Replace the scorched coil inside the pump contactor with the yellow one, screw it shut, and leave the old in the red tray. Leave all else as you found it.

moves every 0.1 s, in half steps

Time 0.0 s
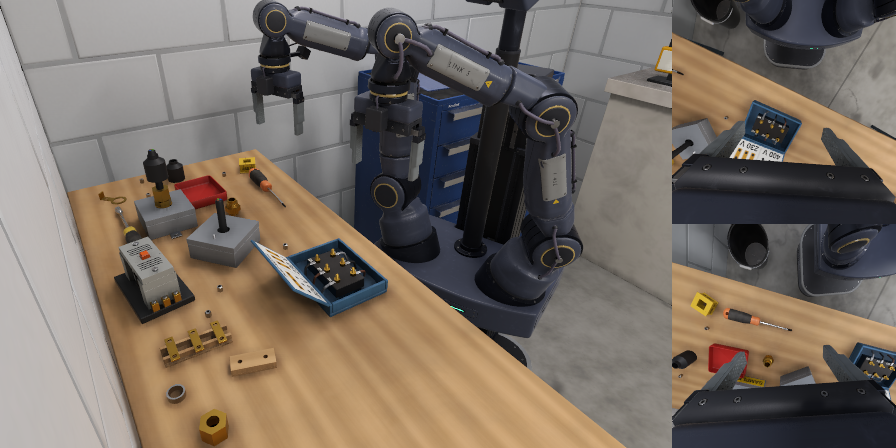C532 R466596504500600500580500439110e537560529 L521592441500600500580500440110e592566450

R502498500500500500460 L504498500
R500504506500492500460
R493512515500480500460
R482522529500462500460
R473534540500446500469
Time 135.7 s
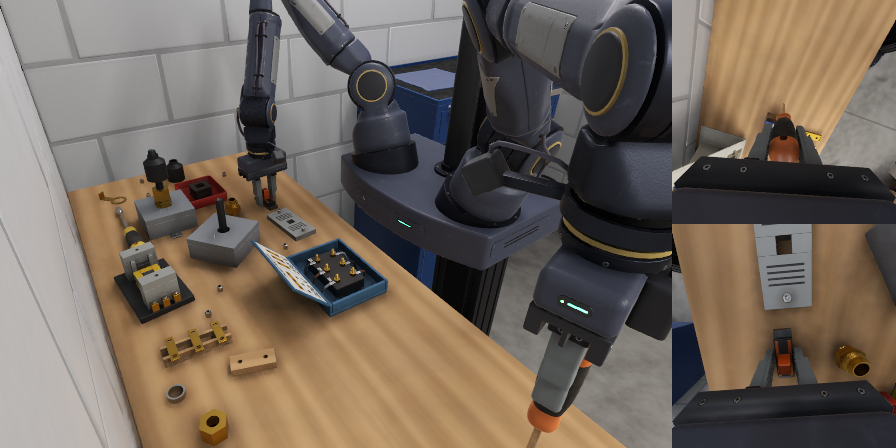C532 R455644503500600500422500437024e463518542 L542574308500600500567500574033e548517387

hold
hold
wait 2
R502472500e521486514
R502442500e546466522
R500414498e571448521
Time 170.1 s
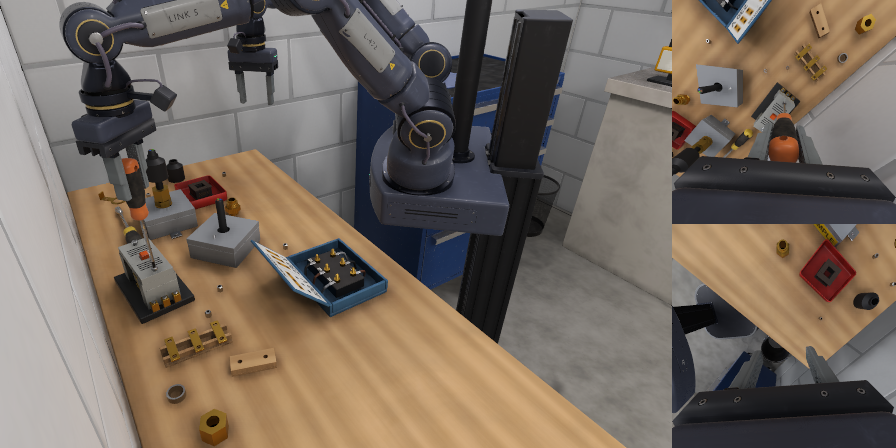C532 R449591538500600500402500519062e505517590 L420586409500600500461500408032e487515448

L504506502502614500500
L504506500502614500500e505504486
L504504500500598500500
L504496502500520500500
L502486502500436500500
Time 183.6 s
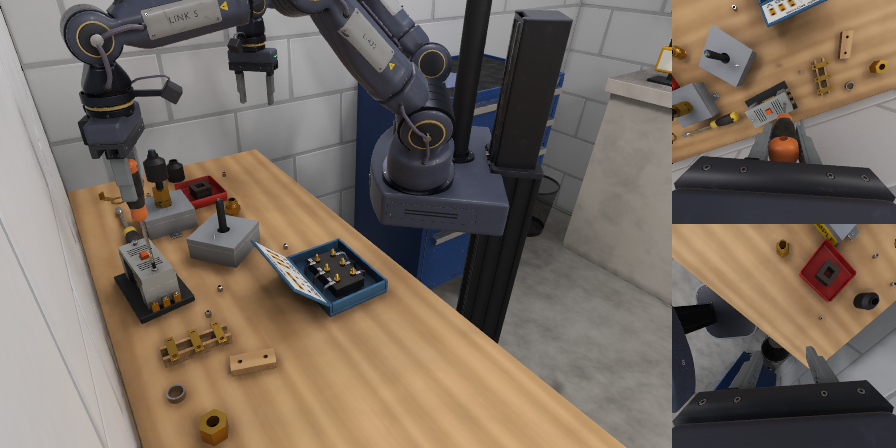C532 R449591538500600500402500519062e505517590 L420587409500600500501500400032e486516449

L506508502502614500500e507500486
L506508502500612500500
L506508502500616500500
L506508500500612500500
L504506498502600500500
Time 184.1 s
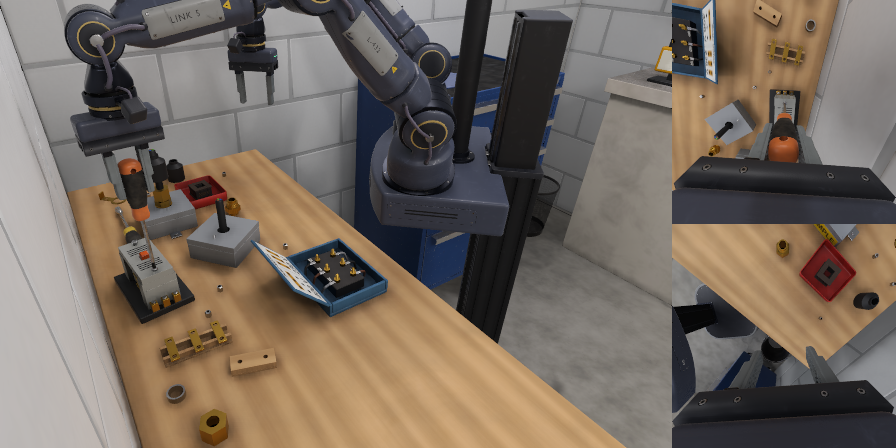C532 R449591538500600500402500519062e505517590 L421587409500600500415500447032e489515444

L502496500502520500500
L500488502500438500500
L500486504498398500500
L502490504500390500500
L500494502500388500500e482506521
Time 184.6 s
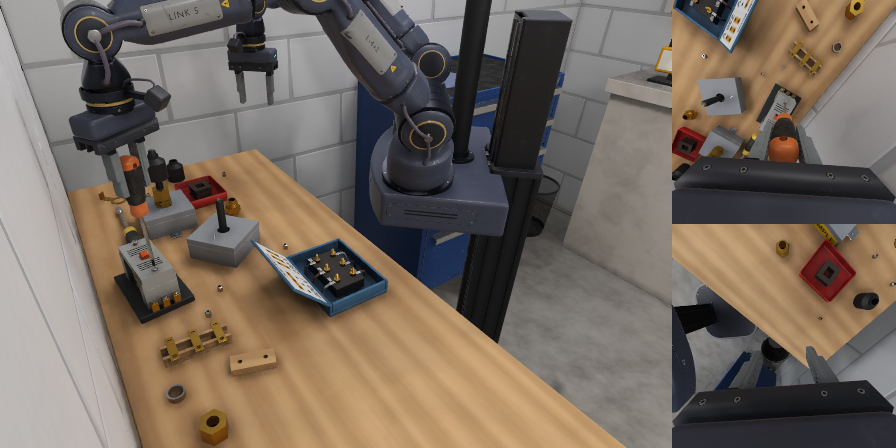C532 R449591538500600500402500519062e505517590 L420585409500600501466501406032e489515446

L500496500500388500500
L500498500500390500500
L502498498500390500500
L502498498500390500500
L502498500500390500500
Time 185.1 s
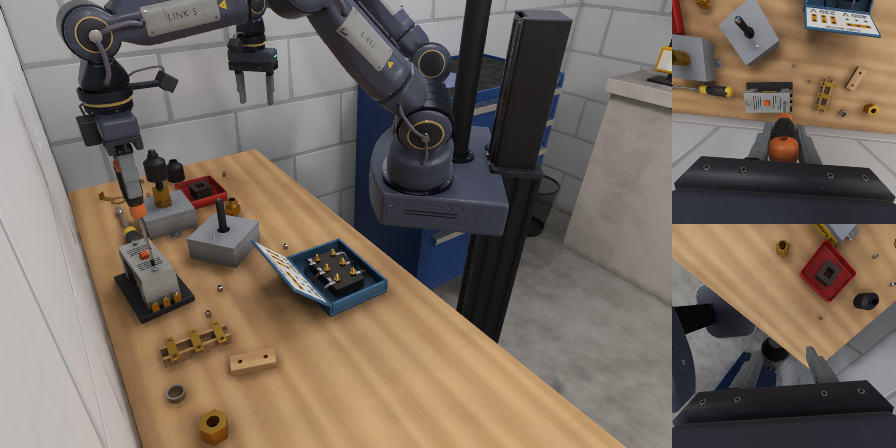C532 R449591538500600500402500519062e505517590 L419586408500600500564500423032e485516451

L502496500500388500500e482512521
L504496498500388500500
L504498498500388500500
L504500498500388500500
L504510500500390500500
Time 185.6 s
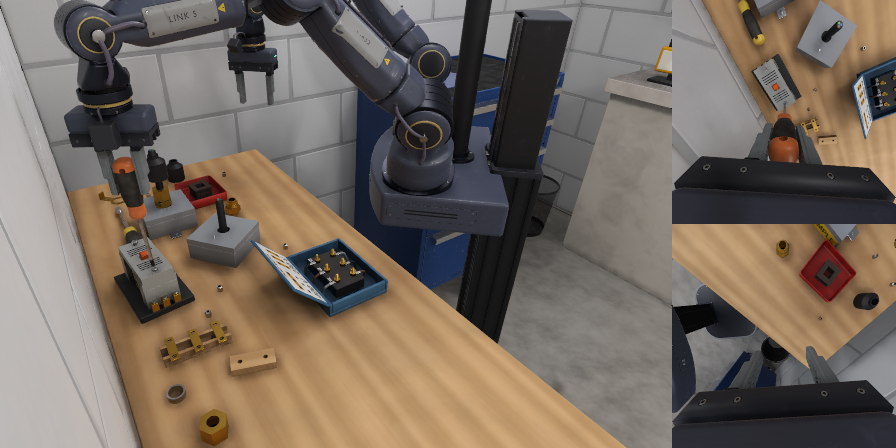C532 R449591538500600500402500519062e505517590 L420586408500600500599500517032e482518455

L506518500498394500500
L504514500498434500500
L502508502500478500500
hold
L502510500
hold
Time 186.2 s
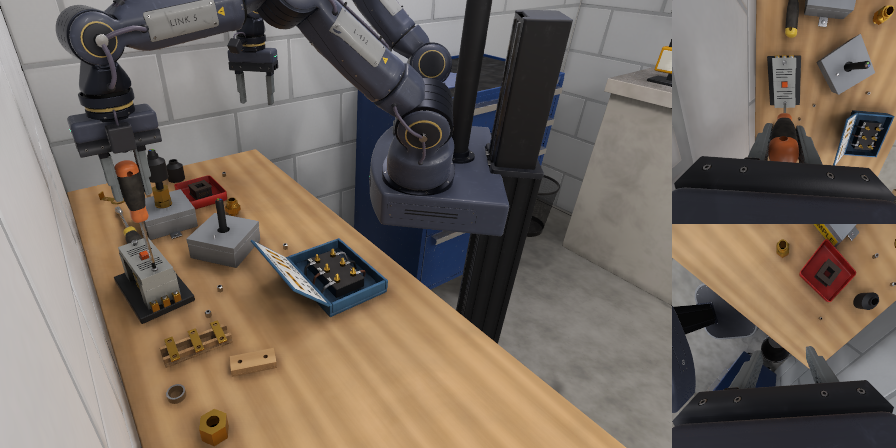C532 R449591538500600500402500519062e505517590 L420587407500600500584500554032e480520457

hold
L502510502500506502500e495504508
L500510502500532502500
L500510504500560500500
L500510502500572500500
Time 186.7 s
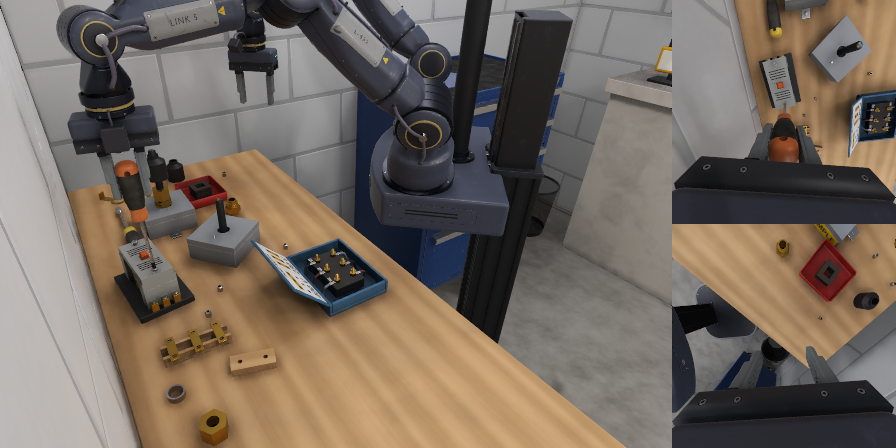C532 R449591538500600500402500519062e505517590 L420587408500600499596500528032e480520457

L502508502502574502500
L502508502502574502500
L500508502502576500500
L500508504502574500500
L502508504502576500500
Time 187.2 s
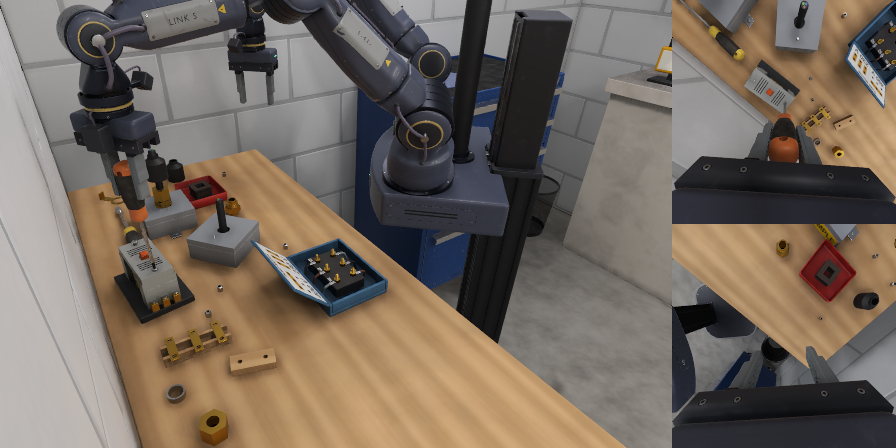C532 R449591538500600500402500519062e505517590 L420587408500600499592500462032e483518454

L504508504502576502500
L504508504502574502500
L502508504502576500500e501500492
L502508504502576500500
L504508504500574500500
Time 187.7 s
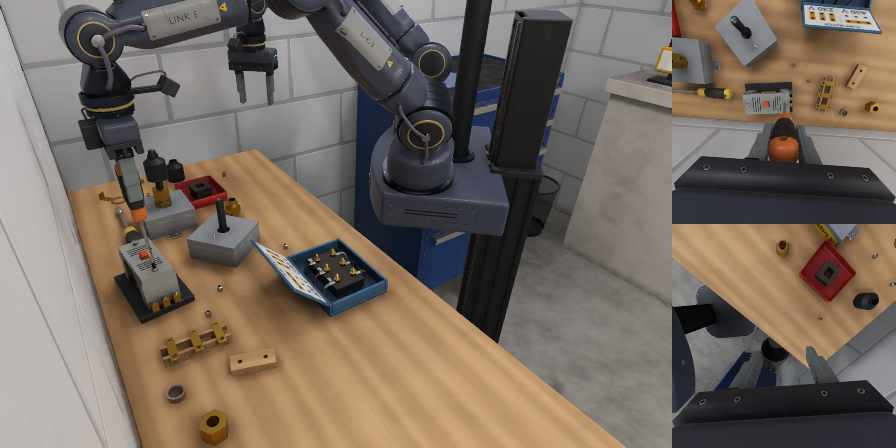C532 R449591538500600500402500519062e505517590 L420587409500600500547500412032e485517451

L504508504500576500500
L504508502502576500500
L504508500502576500500
L504508502502576500500
L506508502500576500500
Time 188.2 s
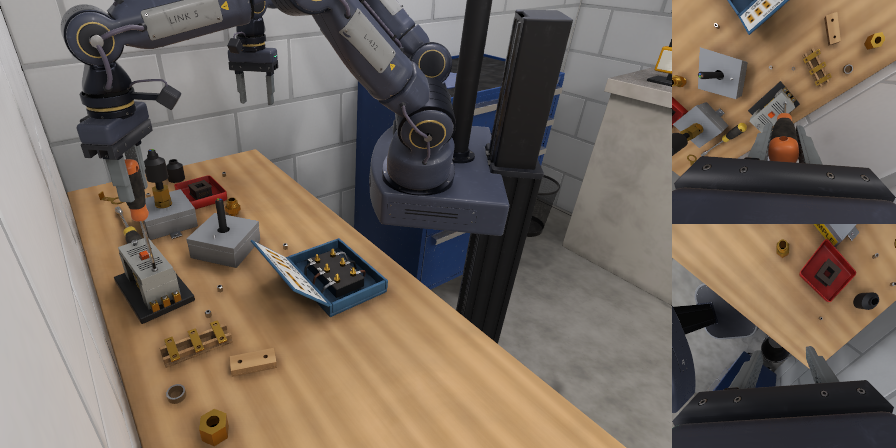C532 R449591538500600500402500519062e505517590 L420587409500600500481500402032e487515448

L502498500500500500500
hold
hold
hold
hold
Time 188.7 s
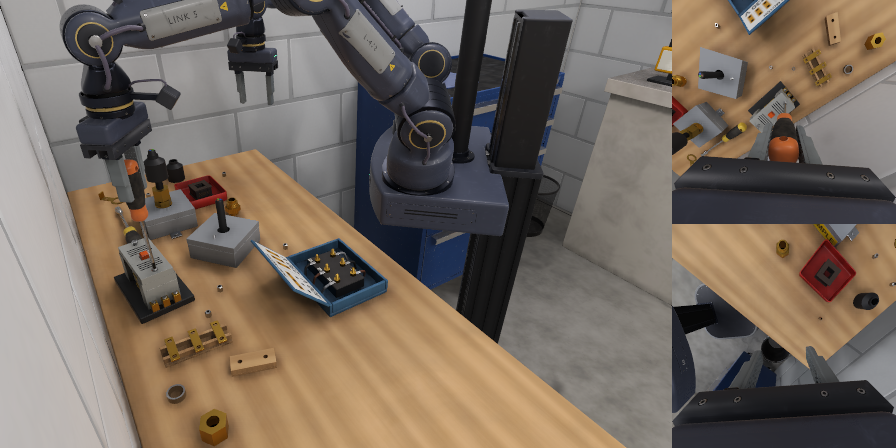C532 R449591538500600500402500519062e505517590 L420587409500600500488500401032e487515447

L502500502500502500500
L502504502498508500500
L504510502498514502500
L506512500500522502500
L504512500500530500500
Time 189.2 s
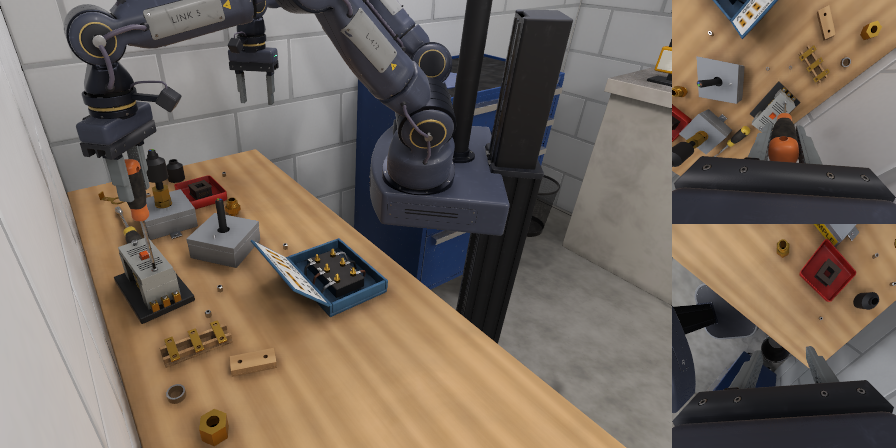C532 R449591538500600500402500519062e505517590 L420587409499600500475500403032e488515447

L504512500500534498500
L504512500500534500500
L504512500498524500500
hold
L502512500
hold
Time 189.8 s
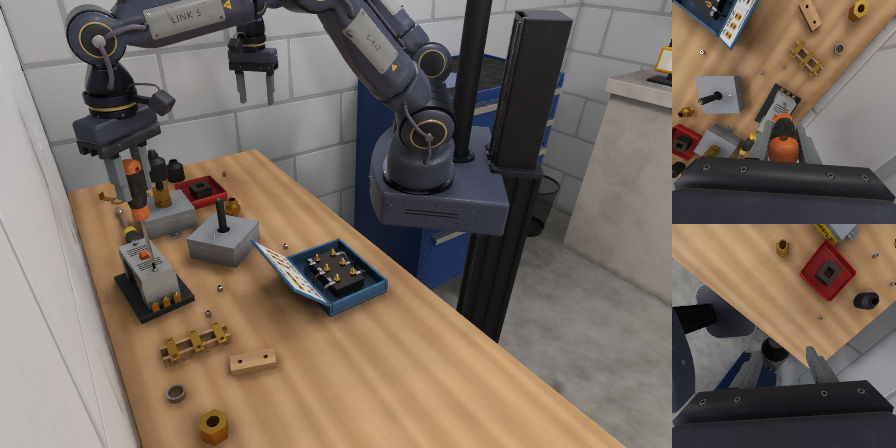C532 R449591538500600500402500519062e505517590 L420587409499600500458500409032e489515446

L502512500500502500500
L502506500500494500500
L500500500500488500500
L500490500500488500500
L502478502
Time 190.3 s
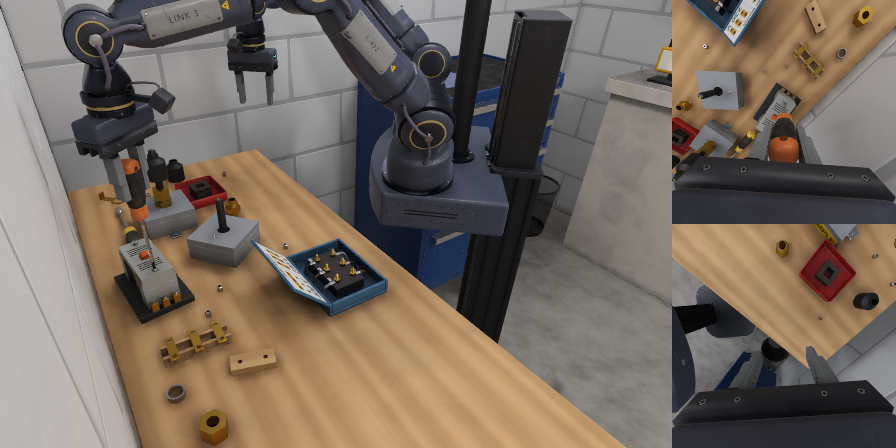C532 R449591538500600500402500519062e505517590 L420586409500600500465500406032e488515446

L502458502498498500500
L502444504498496500500
L497440508500484500500
L495446512500472500500
L489472517500458500500
